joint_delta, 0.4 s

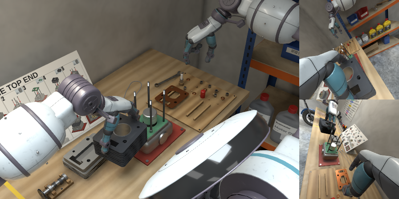R joints 31 106 9 89 136 -72 -57, 640 -588 1045, 1 0 -100, 58 81 1, 37, tips 21 19 153, 21 99 155, 8 54 93. L joints 130 29 -74 117 94 -69 13, 570 -126 1022, -1 1 -100, -22 98 1, 119, tips 22 16 150, 30 -136 149, 6 -136 151. Torso joints 285. Base. Camera -30 322 1786, 55 -53 -65, -70 -71 -1

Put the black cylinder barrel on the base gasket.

R502498498501498501500479t500514500i501483500m500500500 L559433532392565461459498t500472504i499520505m500512502 T501 B500500500
